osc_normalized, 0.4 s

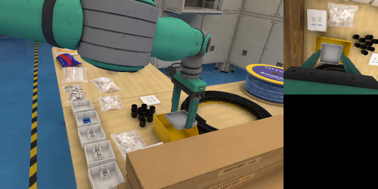R 464 -508 110, 0 0 -100, 71 71 0, 85. Camera -179 -575 529, 83 29 -47, 36 -93 7

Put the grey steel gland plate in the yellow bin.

[-0.009, 0.004, -0.344, 0.000, 0.000, -0.001, -0.12]
